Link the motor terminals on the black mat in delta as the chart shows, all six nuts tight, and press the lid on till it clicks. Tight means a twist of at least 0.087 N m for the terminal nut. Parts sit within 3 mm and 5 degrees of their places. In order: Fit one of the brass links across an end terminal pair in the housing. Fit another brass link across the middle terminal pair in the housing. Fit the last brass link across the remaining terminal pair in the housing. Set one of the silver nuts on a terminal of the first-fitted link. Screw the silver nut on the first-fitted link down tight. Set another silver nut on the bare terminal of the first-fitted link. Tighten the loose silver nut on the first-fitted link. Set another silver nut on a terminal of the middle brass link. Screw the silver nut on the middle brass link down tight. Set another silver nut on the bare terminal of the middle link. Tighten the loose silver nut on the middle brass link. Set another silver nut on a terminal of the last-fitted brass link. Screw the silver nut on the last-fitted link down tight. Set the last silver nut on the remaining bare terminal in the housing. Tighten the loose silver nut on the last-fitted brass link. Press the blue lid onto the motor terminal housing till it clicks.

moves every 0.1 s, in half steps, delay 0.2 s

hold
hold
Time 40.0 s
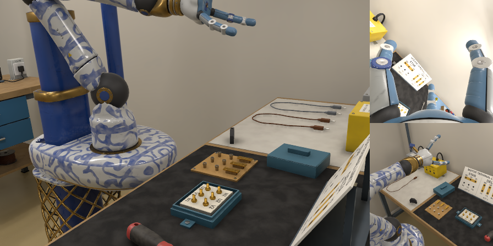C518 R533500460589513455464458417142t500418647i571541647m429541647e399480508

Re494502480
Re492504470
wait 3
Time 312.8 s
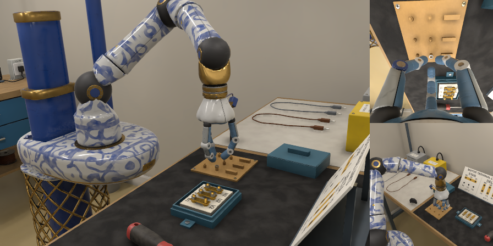C518 R515587456500600500543500410019t500483647i515509646m485509646e490498529

hold
hold
R502502500
R502506500
R500512500
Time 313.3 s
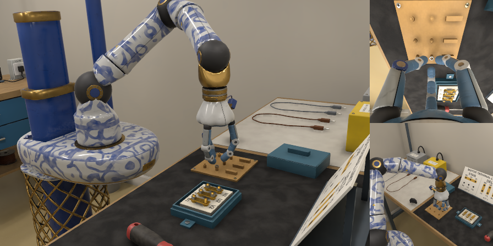C518 R515588456500600500543500410019t500483647i515509646m485509646e490499528

R500518500
R500520500
R500518500
R500512500
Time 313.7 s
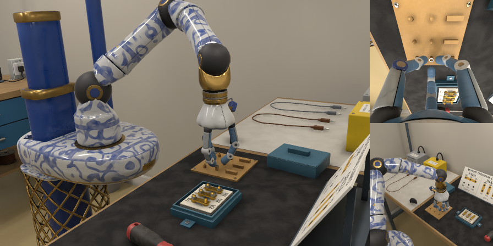C518 R515591456500600500543500410019t500483647i515509646m485509646e491500528

R500508500
hold
R500502500
hold
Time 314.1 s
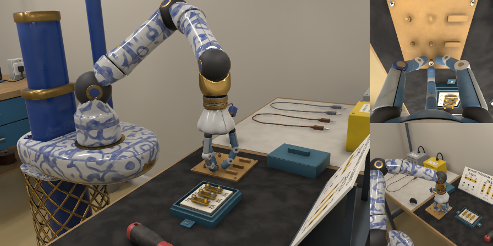C518 R515593456500600500543500410019t500483647i515509646m485509646e492500528

hold
Rt500503500i498499500m502499500
Rt500506500i496498500m504498500
hold
Ri496498500m504498500
Rt500503498i496498498m504498498
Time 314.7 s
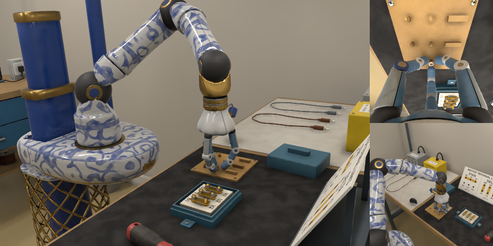C518 R515593456500600500543500410013t500487647i513508647m487508646e492500528

Rt500505497i494497497m506497497
Rt500499500i499499500m501499500
Rt500501499i498499499m502499499
Rt500503499i496497498m505497498
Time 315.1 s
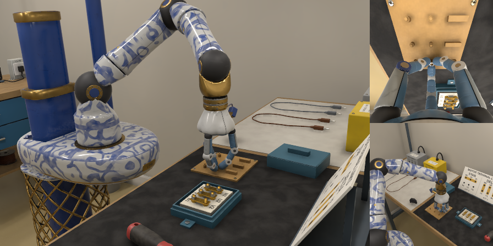C518 R515593456500600500543500410007t500490646i510506646m490506646e492500528

Rt500504498
Rm504497498
hold
R500494500
